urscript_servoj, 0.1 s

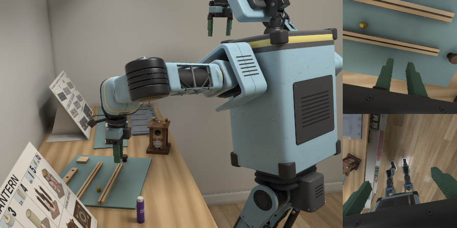R joints 135 23 -80 81 119 -115 67, 417 -113 491, 0 0 -100, 0 -100 0, 110. L joints 67 107 -78 122 87 -66 63, 248 525 94, 1 0 -100, 72 -69 1, 24. Torso joints 499. Base. Camera -634 963 578, 76 -57 -31, -60 -80 1
servoj([2.3511, 0.3999, -1.4035, 1.4126, 2.0684, -2.0029, 1.1707]) # right
rq_move(0) # right
servoj([1.1685, 1.8619, -1.3564, 2.1270, 1.5146, -1.1534, 1.0993]) # left
rq_move(199) # left
set_torso([0.499])
set_base([0.000, 0.000, 0.0000])

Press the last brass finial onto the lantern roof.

servoj([1.1387, 1.9007, -1.4153, 2.0116, 1.5612, -1.0638, 0.9504]) # left
set_base([0.000, 0.000, 0.0002])
